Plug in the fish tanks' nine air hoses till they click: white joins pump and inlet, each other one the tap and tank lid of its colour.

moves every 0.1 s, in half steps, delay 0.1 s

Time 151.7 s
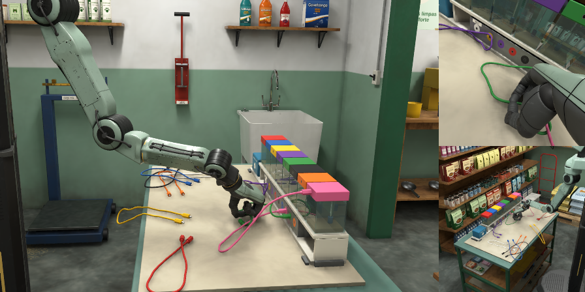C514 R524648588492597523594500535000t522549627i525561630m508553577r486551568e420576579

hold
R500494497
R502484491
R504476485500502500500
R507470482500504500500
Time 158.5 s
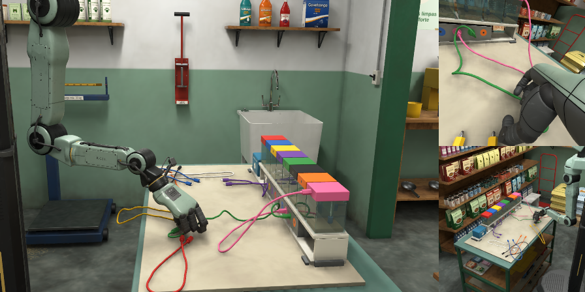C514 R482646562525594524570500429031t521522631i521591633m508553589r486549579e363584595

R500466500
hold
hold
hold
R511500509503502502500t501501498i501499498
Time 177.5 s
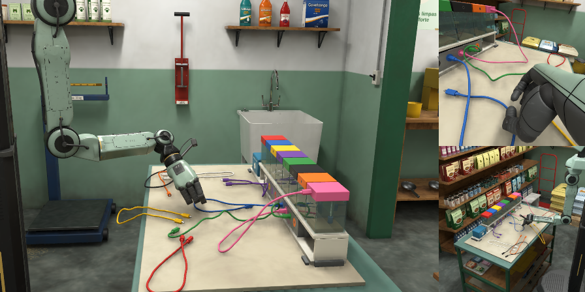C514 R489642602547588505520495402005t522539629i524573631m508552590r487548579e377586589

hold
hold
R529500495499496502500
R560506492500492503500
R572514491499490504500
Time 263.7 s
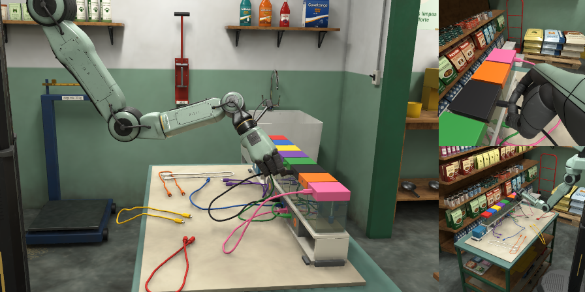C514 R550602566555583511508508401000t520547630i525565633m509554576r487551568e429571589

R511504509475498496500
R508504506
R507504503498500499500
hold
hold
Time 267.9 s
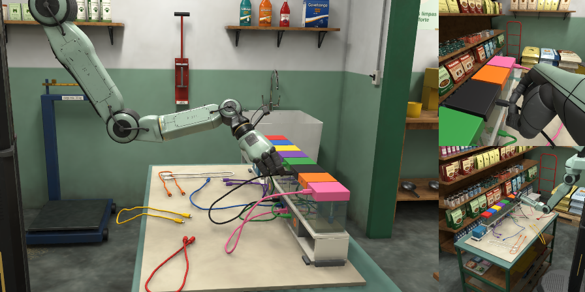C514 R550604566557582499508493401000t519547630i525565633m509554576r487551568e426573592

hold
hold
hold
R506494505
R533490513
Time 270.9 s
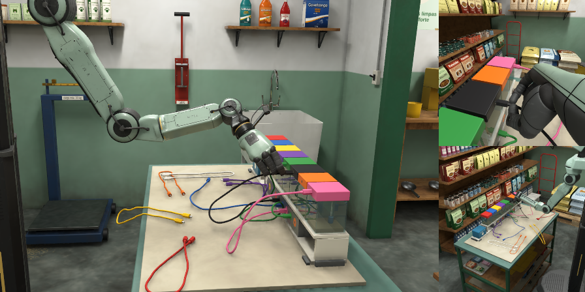C514 R550603566557582499507493401000t519547630i525565632m509554576r487551568e427573592

hold
R506498505
R500500503
R499500502
R497498500
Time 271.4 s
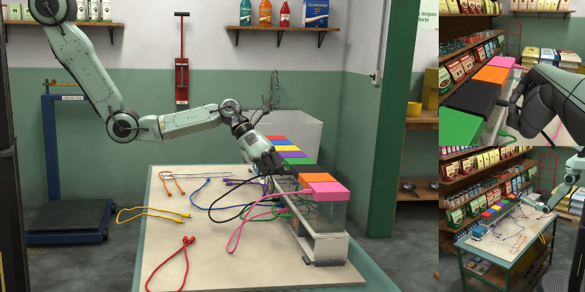C514 R550604566557582499508493401000t519547630i525565632m509554576r487551568e426573592

hold
hold
hold
hold
hold
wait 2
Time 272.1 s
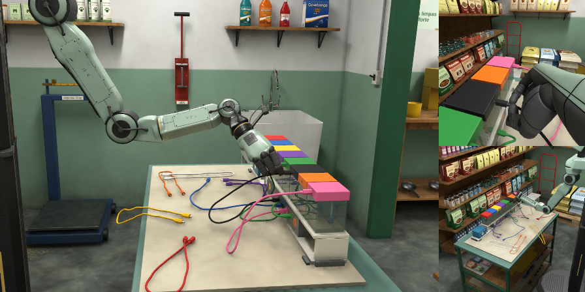C514 R549603566557582499508493401000t519547630i525564632m509554576r487551568e425573592

hold
hold
hold
hold
hold
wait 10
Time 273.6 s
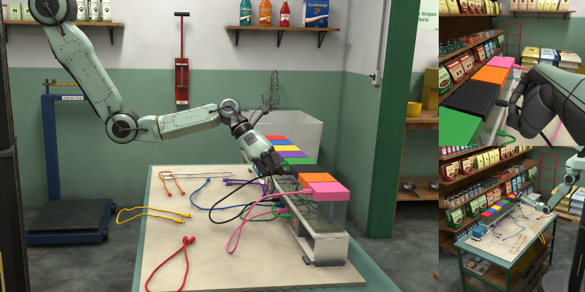C514 R549603566557582499508493401000t519547630i525564632m509554576r487551568e425573592

hold
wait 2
R509498505
R542492515
R571486523
R543490517
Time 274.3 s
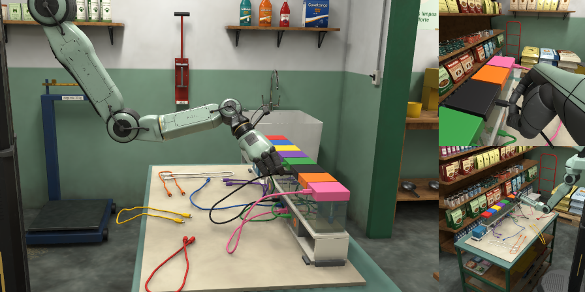C514 R551603566556583498507493400000t518547630i525565632m509554576r487551568e428572593

R493504502
R473510496
R481500498
R499496502
R507500503
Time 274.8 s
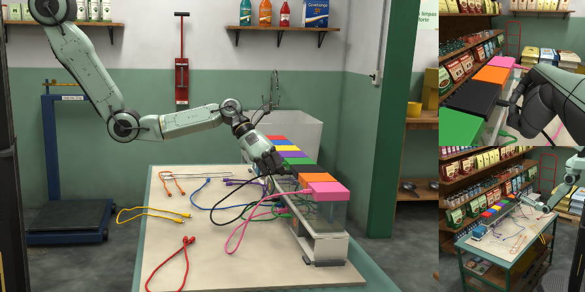C514 R550603566557582499508493401000t518547630i525564632m509554576r487551568e426573592

hold
hold
hold
hold
hold
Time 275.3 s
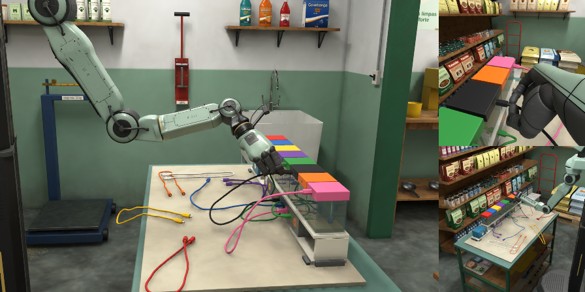C514 R550603566557582499508493401000t518547630i525564632m509554576r487551568e426573592

hold
hold
hold
hold
hold
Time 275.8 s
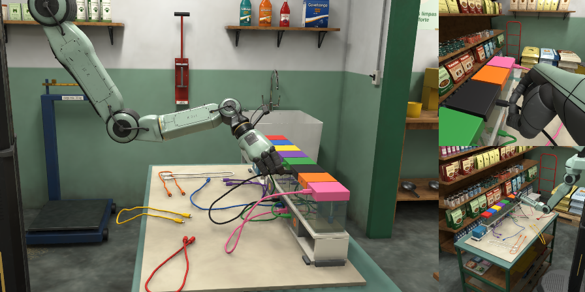C514 R550603566557582499508493401000t519547630i525564632m509554576r487551568e426573592

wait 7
R505500504
R507500503
R544488512
R575474519
R543484514
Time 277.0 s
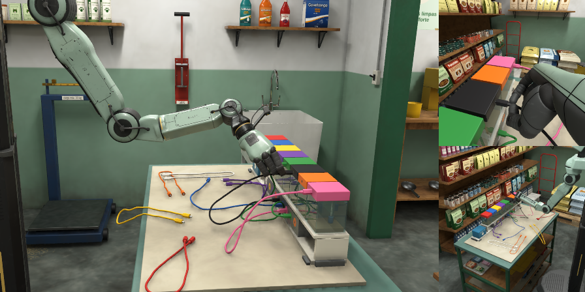C514 R551603566556582498507493400000t519547630i525564631m509554576r487551568e429572593

R486510502
R467516497
R477504500
R496496502i507472478r500501500
hold
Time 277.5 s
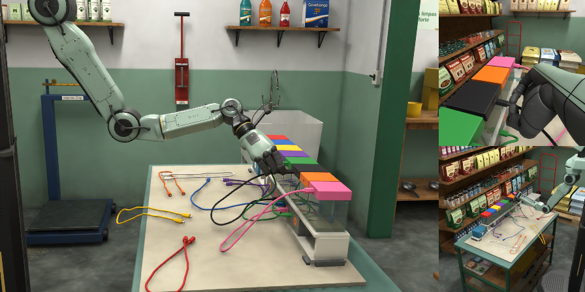C514 R551603566558582499508493401000t519547630i525564631m509554576r487551568e427572592

R503502502
hold
hold
hold
hold
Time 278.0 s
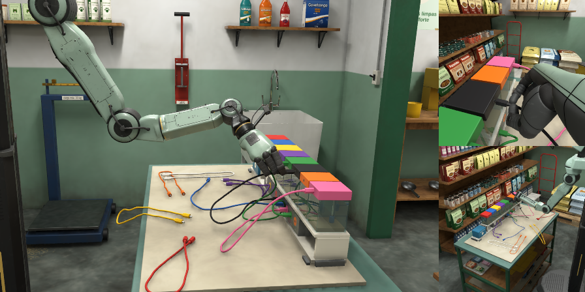C514 R551603566557582499508493401000t519547630i525564632m509554576r487552567e427573592

hold
hold
hold
R504502498
R506506492
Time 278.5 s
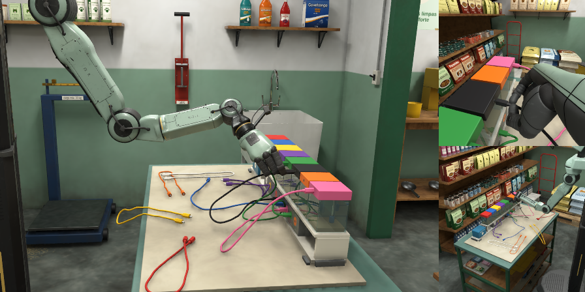C514 R551603566557582499508493401000t519547630i525564632m509554576r487552567e427573592

R506506492
Rt508529480i506474479
Rt508526482i506476481
R504500501t507524485i505478484m500500501r500499501
Rt506521487i504480486m500500502
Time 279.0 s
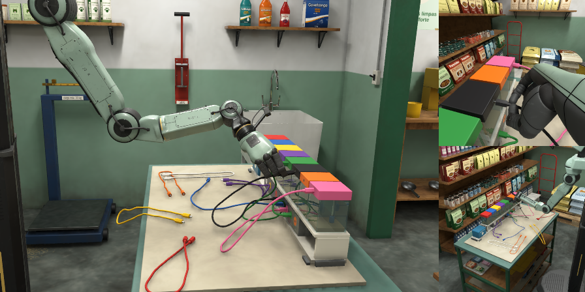C514 R551604565557582499508493401000t519547630i525564631m509554576r487552568e427573592

Rt506519489i504482488r500499502
Rt505516490i503485490m500500503r500499502
Rt505513492i502487492m500499503r500499503
R504498501t505511494i502490494m500499503r500499503
R503490505t504508496i501493496m500499503r500499503
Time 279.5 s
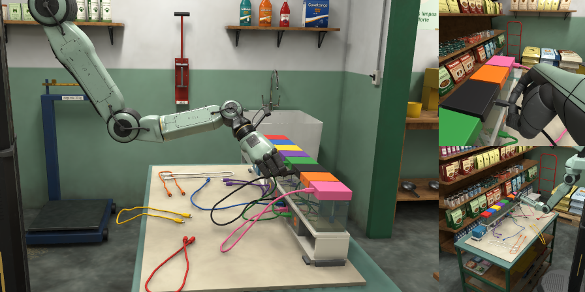C514 R551605565557582499508493401000t520546630i527563632m509553580r487550571e427573592

R504484511t503507497i499494497m500500503r500499503
R504486511
Ri501493496m500500502r500500502
Rt504508496i502492495
hold
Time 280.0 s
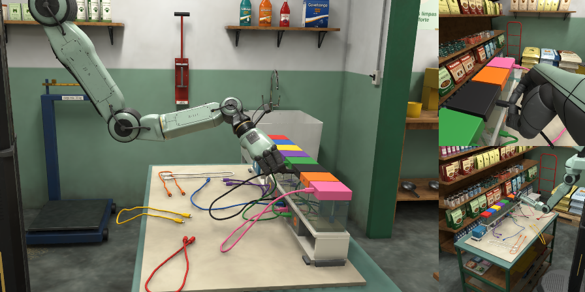C514 R551602566557582499508493401000t519546630i525565632m509552584r487549575e427572592

Rt504509495i501490494
hold
Rt504511495r500500499
Rt504511494i502489493
hold
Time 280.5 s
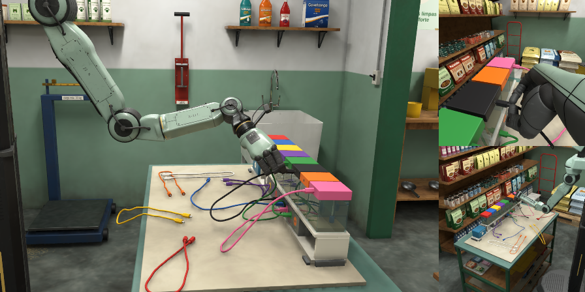C514 R551602566557582499508493401000t519546630i525564632m509552584r487549575e427572592

Rt505512494i503488493m500500499
Rt505513493i503487492
hold
Rt503515492r500500499
Ri503486491m500500499
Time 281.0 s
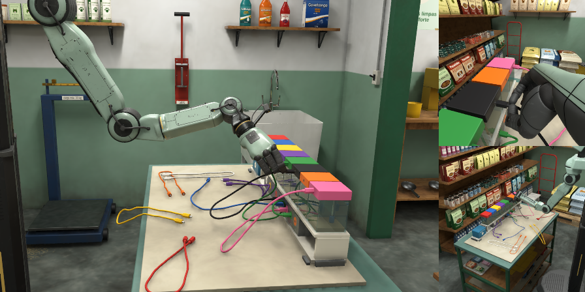C514 R551602566557582499508493401000t520546630i525564632m509552583r487549574e427572592

Rt504516491i503485491
hold
Rt504517490i503484490r500501499
R521498506
R550494514t504518490i503483489m500500499
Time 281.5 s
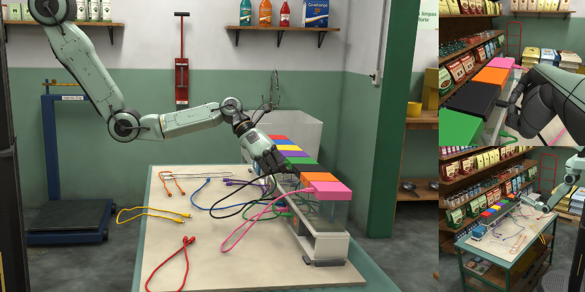C514 R551602566557582499508493401000t520546630i526564632m509552583r487550573e427572592

R549492516
R518500507t505519489i503482488r500500499
R490510500
R486508499t506520488i504481488m500501499
R496502499
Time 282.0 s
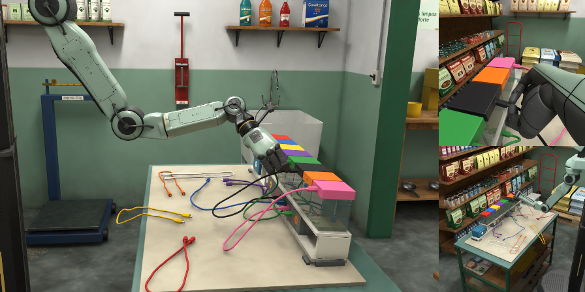C514 R553602567557582499507493401000t519546630i525564632m509552582r487550572e430571593

Rt506521487i504480486r500500499
hold
R516502505t506522486i505479485m500500499
hold
Rt506523486i505478485
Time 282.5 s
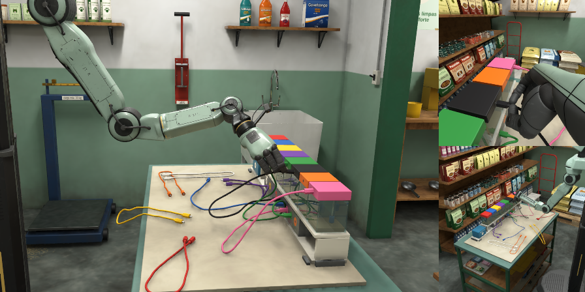C514 R551602566557582499508493401000t519546630i525565632m509553580r487550571e428572593

hold
Rt507524485i505477484m500500499r500501499
hold
Rt507525484i506476483
hold
R515502504t507526483i506476482m499500499r500500499
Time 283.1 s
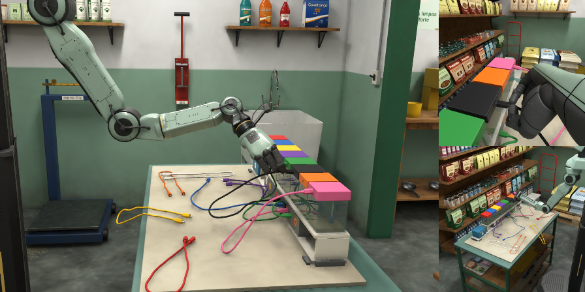C514 R551602566557582499508493401000t519546630i525565632m509553579r487551570e428572593

R507506503
R500508503t507527482i506475481m500500499
R503506502
R512502504t507528481i506474480m500500499
R544492512
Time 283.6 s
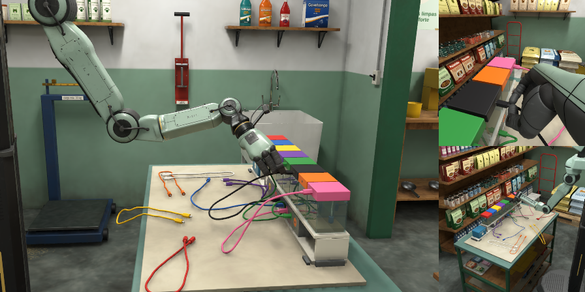C514 R550603566557582499508493401000t519546630i525564632m508553578r487551569e426573592

R565488518t508529480i507473479r500500499
R540496511
R496512502t508530479i507472478m500501499
R480514499
R490508500t508530478i507471477
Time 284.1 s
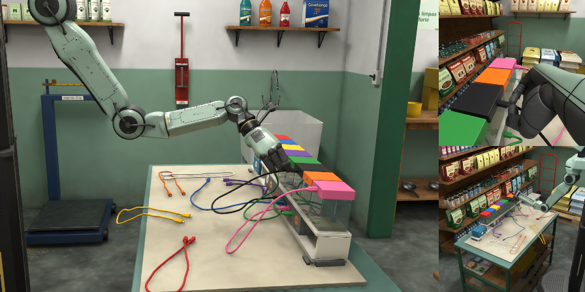C514 R553602567557582499507493401000t519546630i525565632m508554577r487551568e430571593

R505500504
hold
Ri507471476m500500499r499501499
hold
hold
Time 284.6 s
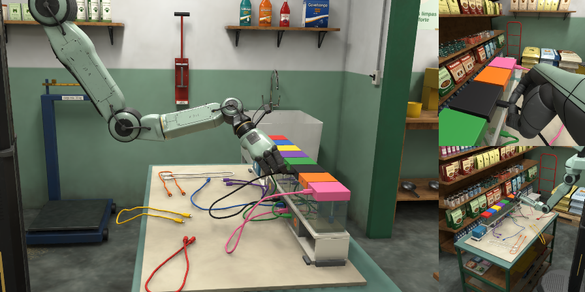C514 R551603567557582499508493401000t519546630i525565633m508554576r486551568e428572593

hold
hold
R504500501t508530478
R501500498t507526481i506476480m500499502r501499501
Rt505512491i503490490m500499507r501498506
R498500499t504497498i500505497m500499512r501496509
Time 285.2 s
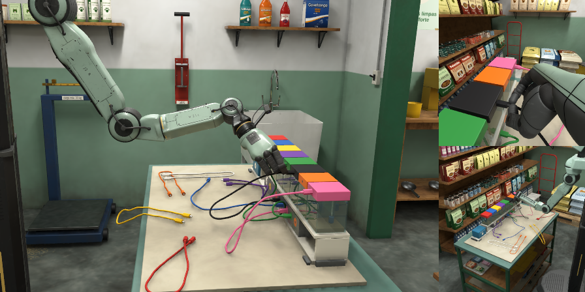C514 R551603567557582499508493401000t519546630i525565633m508554576r486552568e427572592

R494494501t502493499i498509498m500501509r500497509
R490490500t501492500i496510501m500500507r500499506
R483488499t500495500i498505501
R471486495500498503500
R447488480502486517500i500499500
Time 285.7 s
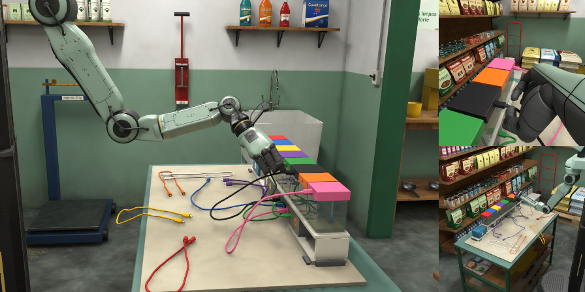C514 R549601566557582499508493401005t522539629i524574630m508553589r487548579e425573592

R425494466505474532500
R421508457508466537500
R428522455510460536500
R433532456512454533500
R432540453513450528500
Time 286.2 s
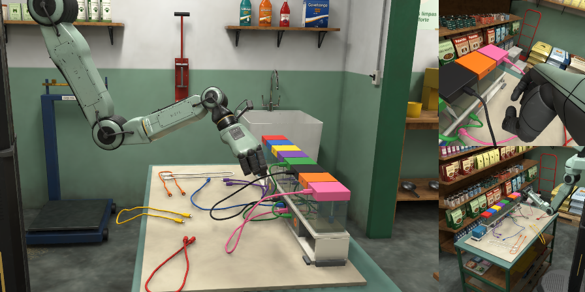C514 R530602558532593515533503406005t522539628i524573630m508553590r487548579e416578586

R432546451516448525500
R429548451515446520500
R426548451514444511500
R426550451515446504500
R425550453514450496500
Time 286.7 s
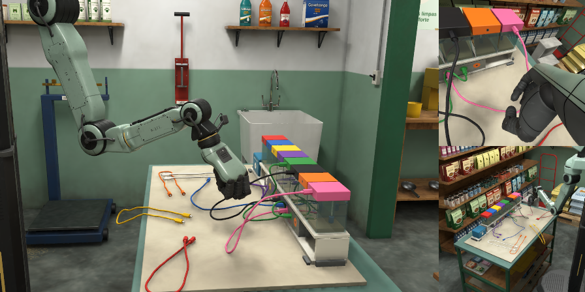C514 R509615546499593536572525435005t522539628i524573630m508553590r487548579e409580575

R422550453514452488500
R421550455512456482500
R419552453510464475500
R419552453508468471500
R423554456503476467500
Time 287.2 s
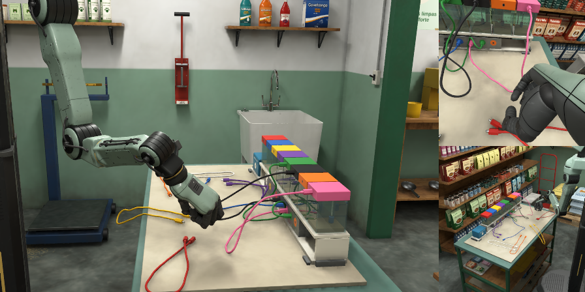C514 R487629533494589545595519475005t522539628i524573630m508553590r487548579e398581570

R429554461499484466500
R454544474499490476500
R480532489
R495518496498498499500
hold
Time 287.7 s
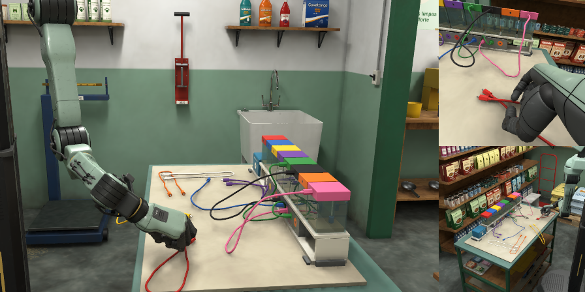C514 R472641524509588547599495489005t522539628i524573630m508553590r487548579e391582568

hold
R499500502
hold
hold
R524506522
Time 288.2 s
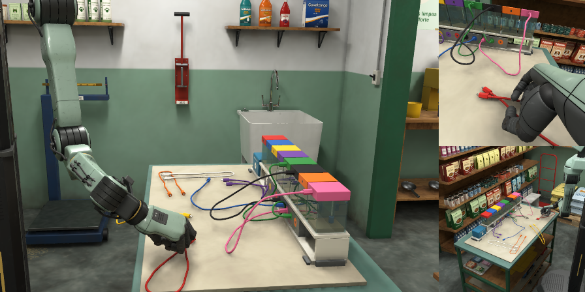C514 R472642524509588546599495490005t522539628i524573630m508553590r487548579e391582568

R546514542
R537526540
R520532526
R497524510
R477508500
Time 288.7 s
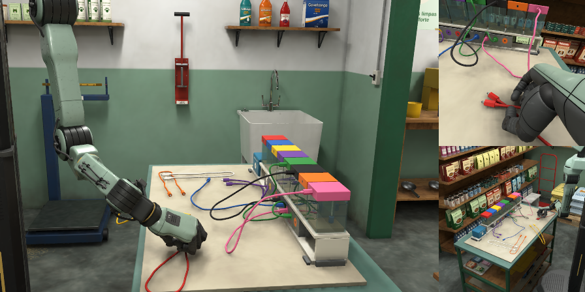C514 R480647532509588546599496490005t522539628i524573630m508553590r487548579e392583570

R460500496
R447500496
R444502499
R451496497
R471482495
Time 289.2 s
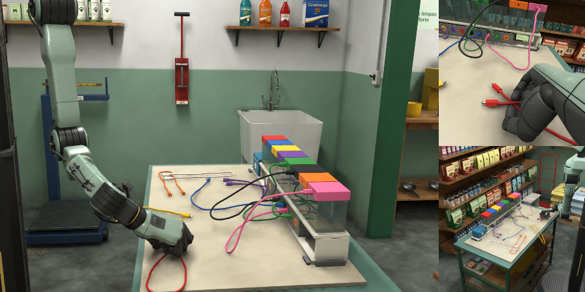C514 R469649531510588546599495490005t522539628i524573630m508553590r487548579e387584574

R492470488500500500500
R497472469500506500500
R491480454502512501500
R491490467
R497496488500502500500
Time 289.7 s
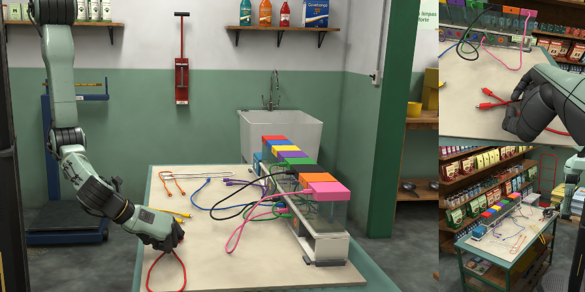C514 R464643525512588546599495485005t522539628i524573630m508553590r487548579e386584574

hold
hold
hold
hold
R502502527500478500500
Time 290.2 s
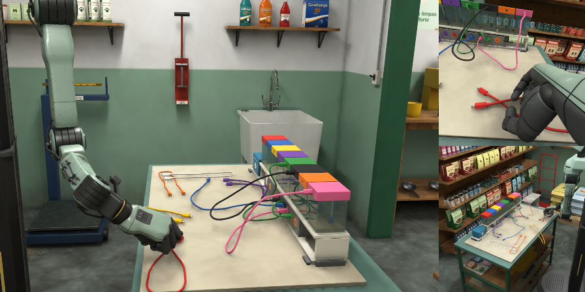C514 R464642523512588546599495484005t522539628i524573630m508553590r487548579e386584573

R506506556500456500500
R509512566500448500500
R507518562500450500500
R505522548500460500500
R503524531500474500500
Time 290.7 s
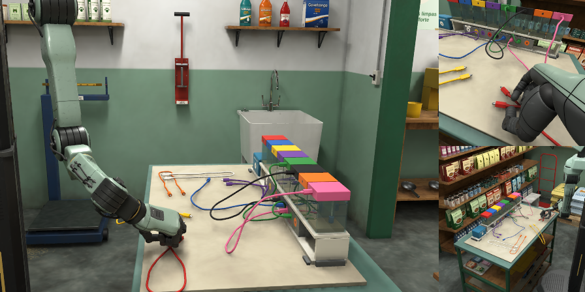C514 R464645536495588547598495519005t522539628i524573630m508553590r487548579e390583570

R502524514502488501500
R500520503
R503516490500500500500
R506516479
R508518481
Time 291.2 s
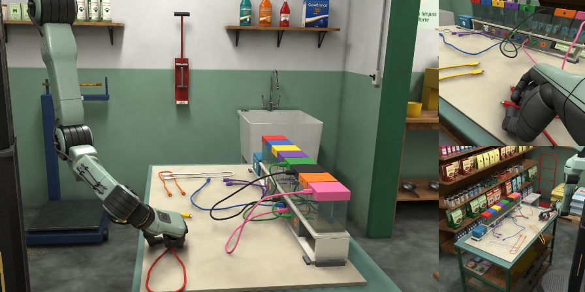C514 R465649540491588546595493532005t522539628i525572629m508553590r487548579e394581566

R503520490i498502502
R501514498
Rt497500501i498503503r500500501
Rt496500501
Rt496500501i498504502
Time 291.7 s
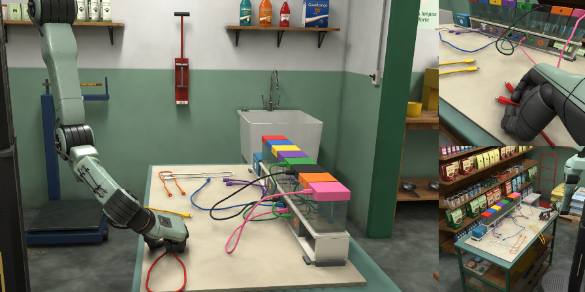C514 R465650536491588546595494531004t525540628i524572630m508553590r487548579e396580563

Ri498504502r500501500
Rt495500501
Rt496501501i499500501
R502510501t497504501i500496501
R503508500r500499500
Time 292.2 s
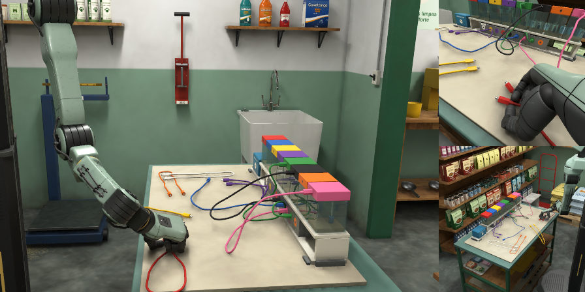C514 R465650536491588546595494531003t524540628i524572630m508553590r487549580e396580564

Rt498504500i501495500
Rt498504499i501494499
Rt498504499i501494499
Rt498504500i501494499
Rt499505497i501494496m500500499
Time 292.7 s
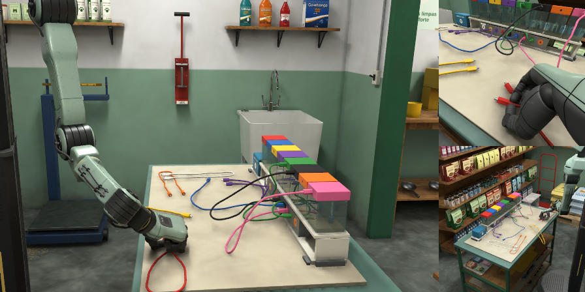C514 R466650536490588546595494531000t524543629i525568632m508553590r487548580e396580563

Rt500516491i503484489m500500496r500501497
Rt502526484i505475482r500500496
Rt503527482i506474481m500500496
Rm500500496r500500497
Rt503526483m500500496r500500497
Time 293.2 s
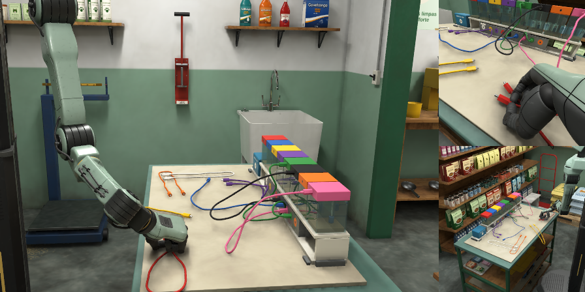C514 R466650536490588546595494531000t524546628i525564630m508553586r487548576e396580563

Rm500500496r500500497
Rm500500496r500501497
R499500502m500500496r500501497
R499490502
R499472502i506475482m500501497r500501497
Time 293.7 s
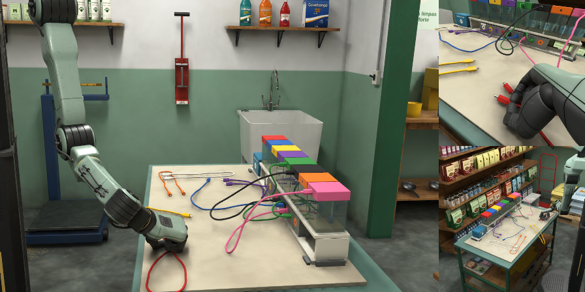C514 R466650536490588546595494531000t524546628i525564630m508553579r487549571e396580563

R499458502t503523486i505478485
R499454502t502520488i504481488m500501497r500501497
R500460500t501516491i503484491m500501497
R501478498t502518490i504482489m500501499r499502499
R500494500r499502499
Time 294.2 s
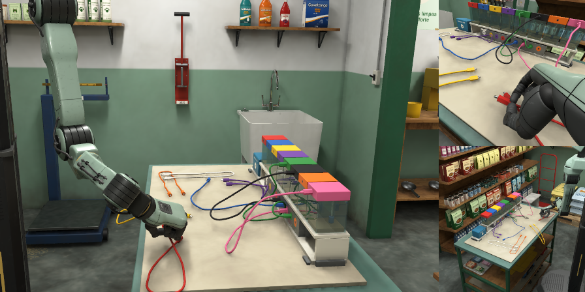C514 R466640536490588546595495531000t524546628i525564630m508554574r487551567e394581566

Rt501515492i503486491
Rt501514493i503487492
R500498500m500499501r500500501
R504490508500498503500
R508482522500494510500
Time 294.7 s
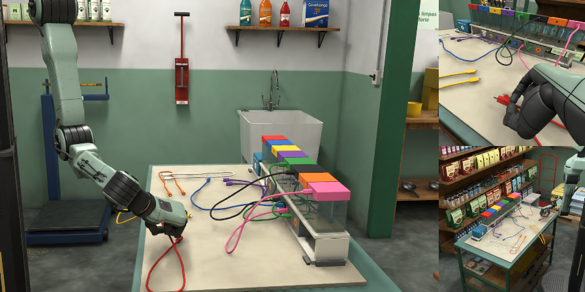C514 R466639536490588546595495531000t523545629i525564631m508555575r486552566e394581566

R517474555498486522500
R525468587494482533500t501515492i503485491
R528466602490482538500t502518490i504483489r500499500
R530466603487484536500t502521488i504481487
R531468599482490532500t503524484i505477483
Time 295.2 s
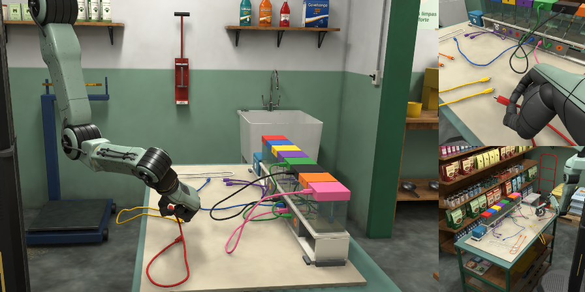C514 R470631554464585539589518542000t523545629i525564631m508554575r486552567e399581570

R532470597479494527500t503527482i506475481
R534470599475498521500t504528481i506474480
R539468598472504519500
R546470596470512515500
R553470594467520509500
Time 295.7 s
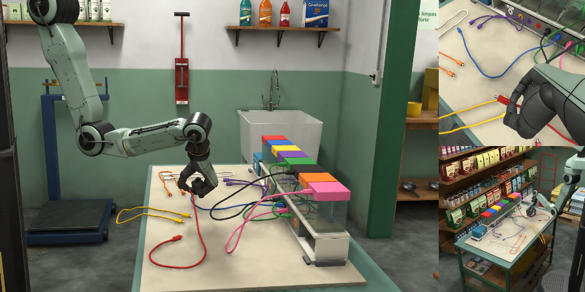C514 R478622580442579518578549538000t523546629i525564631m508554575r486552567e408580580

R564470590462528503500
R575472586458536497500
R587478580454542487500
R598484573449546474500
R601490563450546460500
